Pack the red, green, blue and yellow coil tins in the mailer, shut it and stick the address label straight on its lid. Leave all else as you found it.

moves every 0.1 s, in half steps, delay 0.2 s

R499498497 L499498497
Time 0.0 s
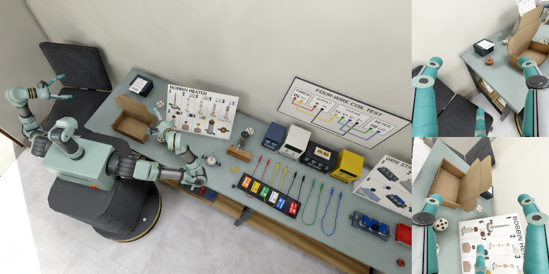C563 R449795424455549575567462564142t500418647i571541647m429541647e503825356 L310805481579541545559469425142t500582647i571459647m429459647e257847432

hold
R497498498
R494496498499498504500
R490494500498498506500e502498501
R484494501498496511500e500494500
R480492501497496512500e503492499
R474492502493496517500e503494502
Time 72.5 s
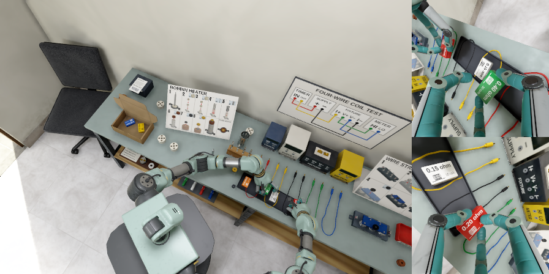C563 R637837323522579557595470505024t500474646i508504640m479515646e590762234 L602836342552579467420531448058t500541646i524486644m465477647e504810369

R406450453500468500500t500511496m509485494 L383460519500490500500t500493499i499500500m508509498
R403452451500466500500 L372456521499488502500t500489498i494503499m513512497
R405454452500466500500 L370458520499488502500t500486497i490506497m517514495
R413458457500468500500 L377458517499488502500m516514495
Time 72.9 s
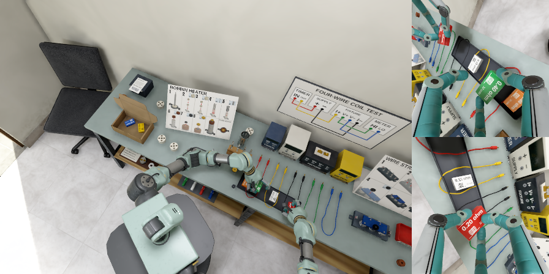C563 R625829316513579560593469520026t500474646i509505641m479515646e590755223 L586829345554579470423531444062t500541646i528483645m464478647e495813378

R419462462500472500500 L387462517499490502500t500489498i499501500m511513497
R429468466499476502500 L397466517499490502500t500492499i505497502m506512498e428486548
R438472470499480502500 L405472515499492502500t500493499i508496503m503511499
R449476475500484500500 L416476513500492500500t500494499i507496502m502509499
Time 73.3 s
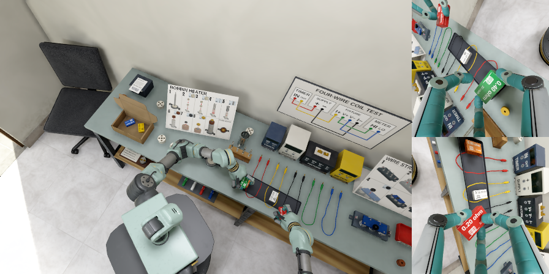C563 R610822309503579562588469536026t500473646i510506641m478514646e588752210 L566823348556579474427531439055t500541647i521488643m467476646e480811390

R456482480500488500500t501512495m509484494 L429478512500494500500t500495499i506497501m502507499
R469486486500490500500 L441482508500496500500m503506499
L452484506t500494499i501500500m507508499
L466488503500498500500t500491498i495503498m511510497
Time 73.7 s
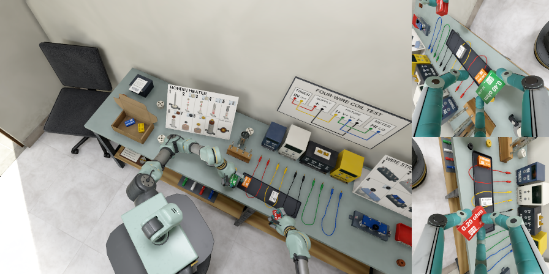C563 R602819305497579562584469543026t500473646i510506641m478514647e586751204 L552819350557579476430531436063t500542647i529483646m463478647e469809397

Rt501513495i499499499m511484493 L479492503t500488497i491505497m515512496
hold
Lt500489498i497501500m511512497
Lt500492499i503498502m507512498
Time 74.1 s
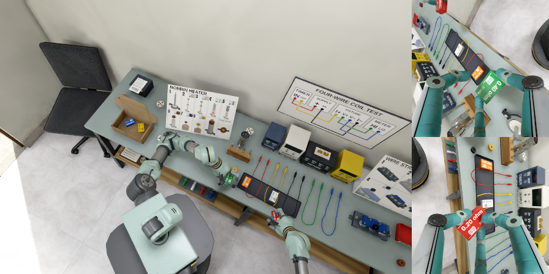C563 R601818304496579561584469545026t500473646i509505641m478514647e585751203 L547817351557579477431531435058t500541646i524486644m466477647e464806400

Lt500494499i506497502m504511499
Lt500495499i506496501m503509499
Lt500495499i505497501m503507499
Li504498501m503506499
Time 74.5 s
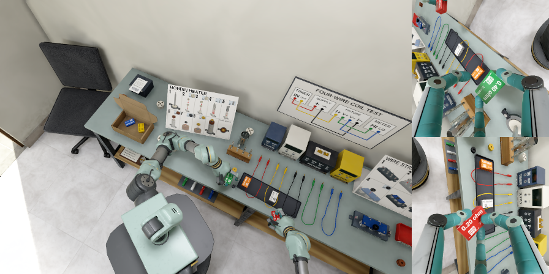C563 R601818304496579561584469545026t500473646i509505640m478514647e585751203 L547817351557579477431531435060t500541647i526485645m465477647e464806400

R498498499 Lt500492499i499501500m507509498
Lt500489498i494504498m512512496
Lt500488498i492505498m514513496
Ri499500500m511483493 Lt500489498i495503499m512512497
Lt500491498i500499500m509512498
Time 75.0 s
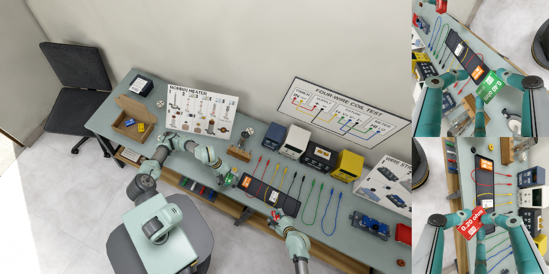C563 R601819304496579561584469545026t500473646i509505640m478514647e585751203 L547817351557579477431531435061t500541647i528484645m464477647e464806400

Lt500493499i504497501m506510499
Lt500495499i507496501m503508499
Lt500496499i506497501m503507499 B499503502
Li505497501 B497509505
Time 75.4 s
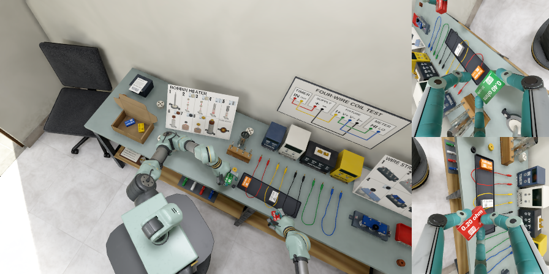C563 R601819304496579561584469545025t500473646i508505640m478514647e585751203 L547817351557579477431531435058t500541647i524486644m465477647e464806400

Rt501512495i501500500m510484493 Lt500494499i501500500m506508498 B495517508
Lt500490498i495503499m511511497 B492524512
Lt500486497i489506497m516514495 B490530516
L493498503t500485497i489506497m517514495 B488536519
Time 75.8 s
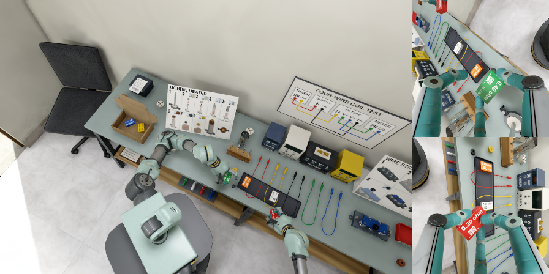C563 R598819308495579562583469546025t500473646i508505640m477514647e583751207 L544817354557579478431531434064t500542647i530482646m464478647e459806402

Rt501515494i498499500m513483492 Lt500487497i495503498m514514496 B486542522
Rt501516494i498499499m514483491 Lt500490498i502499501m508513497 B484548525
Rt501515494 Lt500493498i507496502m504512498 B482553527
Lt500494499i508495503m503510499 B480557529
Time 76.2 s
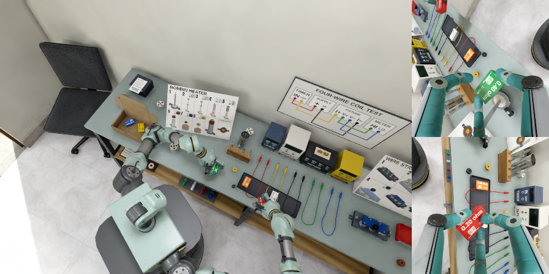C563 R584819325492579561581469551026t500473646i509505640m477513647e575751223 L527817369559579481435531431054t500540647i520488643m467476647e440806412

Rt501514495i501501501m512483493 Lt500495499i507496502m502509499 B478561532
Lm503507499 B477564534
Rt501513495m511484493 Lt500493499i501500500m506509499 B477567535
Rt501512495i501501501 Lt500491499i496502499m511511498 B476569536
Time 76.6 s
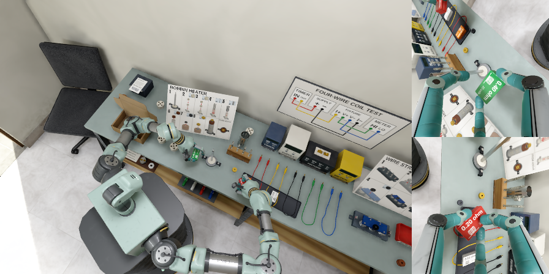C563 R559819351487579560576469557024t500473646i507504640m477513647e559751248 L499817389560579486441531425062t500541647i528484645m464477647e409806425

Rt501511496i502501501m510485494 Lt500488498i493504498m514513496 B475570537
Rt501511496m510486494 B475571537
Rt501511496i502501501 Lt500490498i498501500m510512497 B475571537
Lt500492498i503498501m506511498 B476570536
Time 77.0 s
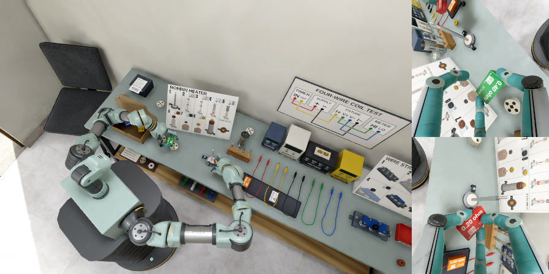C563 R526819379480579558570469565026t500474646i508505641m477514647e537751277 L462818411561579492449531420060t500541647i526485645m465477647e369806437

Rt501511496 Lt500494499i505497502m504509499 B476568536
Lt500495499i506497501m503508499 B477566535
Lt500496499i505497501m503506499 B478564533
B479561531
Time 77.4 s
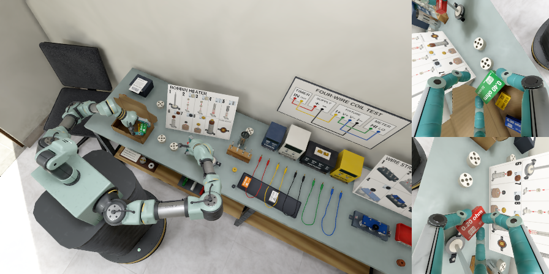C563 R489818405474579556562469572027t500473646i510506642m477514647e511751304 L422817429562579498458531415060t500541647i526485645m465477647e327806445

Lt500493499i499500500m507508498 B480556529
Lt500490498i494503498m511511497 B482551527
Lt500487497i490506497m515513496 B484546525
Li492505497 B486541522
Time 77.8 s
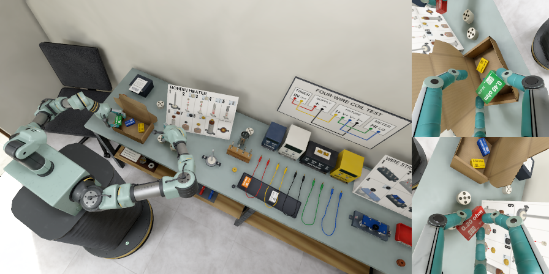C563 R455818423469579553555469577027t500473646i510506642m477514647e486751325 L386817442562578504466531411064t500542647i530482646m464478647e290806448

Lt500489498i498502500m511512497 B488535518
Lt500492499i504498502m507512498 B491529514
Lt500494499i507496502m504511498 B493522511
Lt500495499i507496501m502509499 B495515508
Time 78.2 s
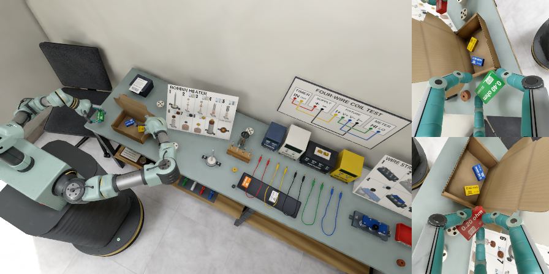C563 R430818434466579551550469581027t500473646i510506642m477514647e468751338 L360817448561578508472531409055t500541646i522488643m466476647e265806448

Lt500495499i505497501m502507499 B497508505
Lt500494499m504507499
Lt500491499i497501500m510509498
Lt500487497i492505497m514512496
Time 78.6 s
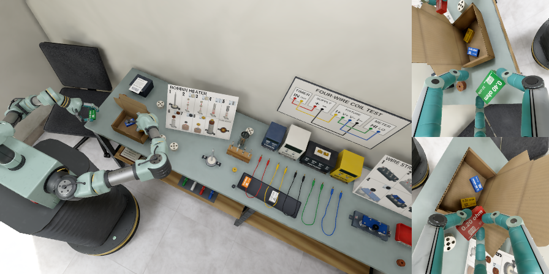C563 R420818438465579550548469582027t500473646i510506642m477514647e461751343 L350817450561578510475531408063t500542647i529484645m464478647e255806448

Lt500487497i491505497m515513496
Lt500489498i496502499m512513497
Lt500492499i502498501m507512498
Lt500494499i506497502m504511499
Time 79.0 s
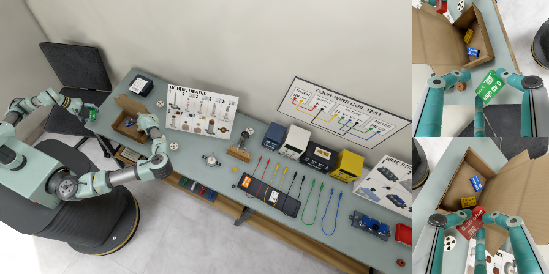C563 R421819438464579550548469582027t500473646i510506642m477514647e461751343 L351817450561579510475531408057t500540646i523487644m466477647e254806448

Lt500495499i507496502m503509499
Lt500495499i506497501m503507499
Lt500496499
Lt500493499i501500500m506508498
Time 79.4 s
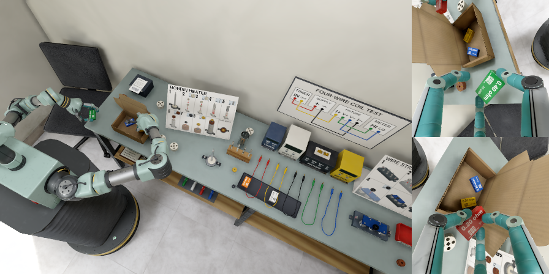C563 R421819438465579550548469582027t500473646i510506642m477514647e461751343 L351817450561579510475531408061t500541647i527485645m464478647e254806448

Lt500490498i495503499m511510497
L501496498t500487498i491505498m514512496
R501498506 L513492502t500487497
R504498512 L532488507497502501500t500490498i497501499m511513497
